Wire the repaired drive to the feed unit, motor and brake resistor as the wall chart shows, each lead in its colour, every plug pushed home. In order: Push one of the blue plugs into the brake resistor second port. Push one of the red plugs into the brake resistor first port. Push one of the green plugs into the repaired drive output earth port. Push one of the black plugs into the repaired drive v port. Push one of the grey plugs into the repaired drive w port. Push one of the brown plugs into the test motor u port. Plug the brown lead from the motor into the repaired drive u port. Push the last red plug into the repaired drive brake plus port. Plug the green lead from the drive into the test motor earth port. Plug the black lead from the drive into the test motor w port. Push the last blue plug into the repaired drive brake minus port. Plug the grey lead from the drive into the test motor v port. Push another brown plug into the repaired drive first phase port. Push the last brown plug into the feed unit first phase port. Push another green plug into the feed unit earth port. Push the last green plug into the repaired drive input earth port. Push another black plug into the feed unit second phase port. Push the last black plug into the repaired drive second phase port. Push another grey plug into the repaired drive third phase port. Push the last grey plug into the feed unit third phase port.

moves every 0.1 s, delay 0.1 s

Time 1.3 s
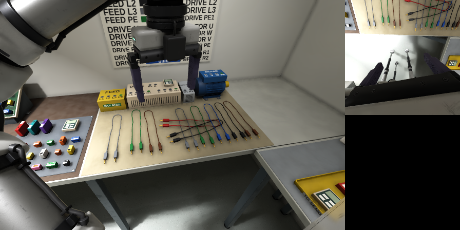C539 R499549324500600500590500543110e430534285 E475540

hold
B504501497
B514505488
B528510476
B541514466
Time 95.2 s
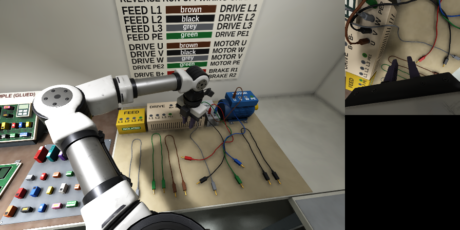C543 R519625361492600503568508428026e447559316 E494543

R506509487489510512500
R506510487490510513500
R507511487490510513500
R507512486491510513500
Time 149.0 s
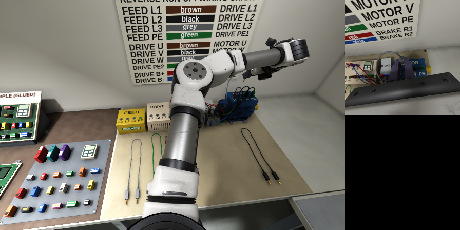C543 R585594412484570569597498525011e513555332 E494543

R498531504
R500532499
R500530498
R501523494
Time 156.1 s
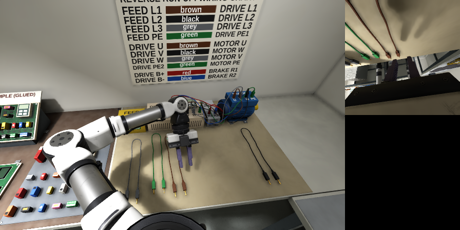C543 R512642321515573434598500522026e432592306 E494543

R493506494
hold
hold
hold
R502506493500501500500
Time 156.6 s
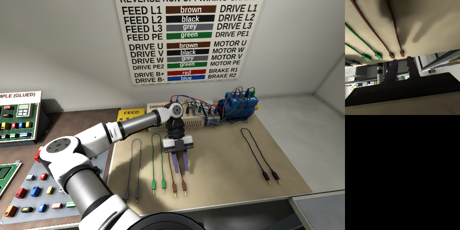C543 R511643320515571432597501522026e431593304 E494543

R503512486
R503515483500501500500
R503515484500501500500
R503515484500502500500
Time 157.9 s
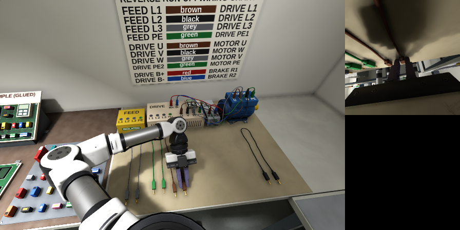C543 R513653309513571431598501519011e430599301 E494543

hold
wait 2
R498486505505502499500
R495472510510503499500
R492464515514504498500
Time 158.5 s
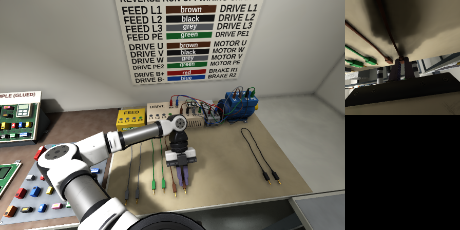C543 R512647311512576436599499517011e429595301 E494543

R490464519516505498500
R488468524517505498500
R487474527517505498500
R486479530517505497500
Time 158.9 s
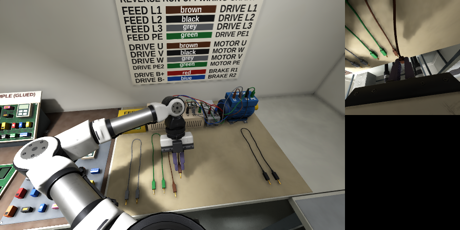C543 R507633321511589456599492509011e425585297 E494543

R484483531517505497500
R484486533517505498500
R484488534518505498500
R484488534518505498500
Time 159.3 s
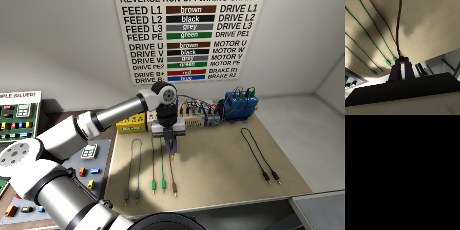C543 R500626335512597480599488498011e422581292 E494543

R483487533518505498500
R483487533517505498500
R483487534517505498500
R484487534518505498500
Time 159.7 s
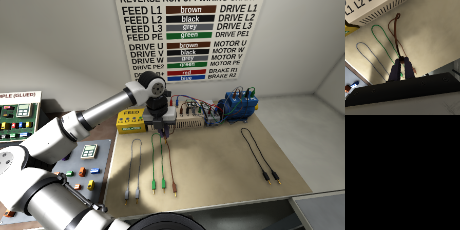C543 R492621350514599504598487487011e419582287 E494543

R484487534518505498500
R484487534518505498500
R484487534518505498500
R484487534517505498500
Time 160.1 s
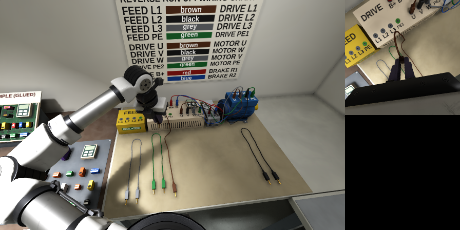C543 R485615364518594529596489476011e417585282 E494543

R483487533517505498500
R483487534518505497500
R484487534518505497500
R485493533518505498500
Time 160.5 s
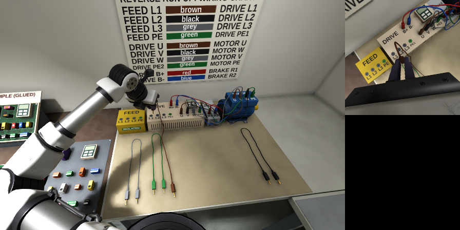C543 R478609379525583550594493466011e416591279 E494543

R487501530517505498500
R492517521513504498500
R497531511509503499500
R499534504505501500500
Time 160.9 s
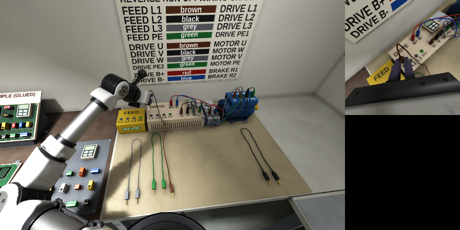C543 R474616389530571564591498459011e417602275 E494543

R500528501
R500516500
hold
hold
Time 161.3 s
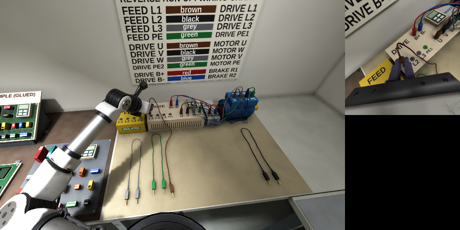C543 R474623389530570565591499459011e418607273 E494543

hold
R501500500
hold
Re496489498
Re492472497
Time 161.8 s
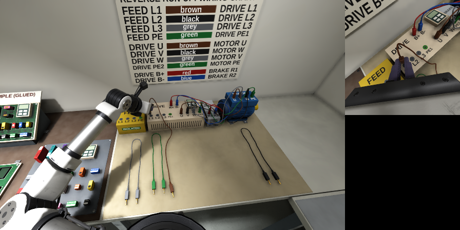C543 R474623389530570565591499459011e417605273 E494543

Re491465496
Re492461496
R499500500e494462496
hold
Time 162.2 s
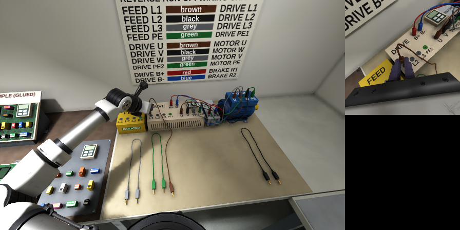C543 R474623389530570565591499459011e414589272 E494543

hold
Re500449499
Re502437501
R499498499500500500500
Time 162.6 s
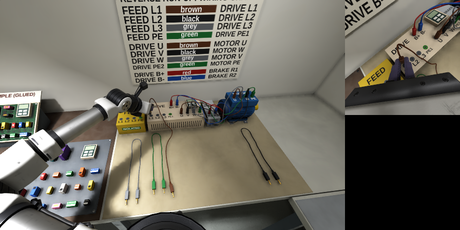C543 R474623389530570565591499459011e414573272 E494543

hold
hold
hold
R501506498500500501500
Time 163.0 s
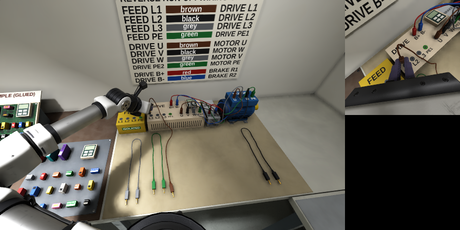C543 R474623389530570565591498459011e414572272 E494543

R501512497500500502500
R501510498
R500505499
R500504500
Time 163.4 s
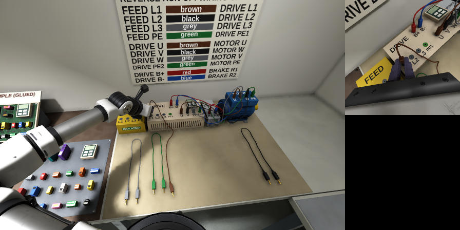C543 R474627388529571565591500459011e414573272 E494543

R500505500
R500506500
R500507500
hold
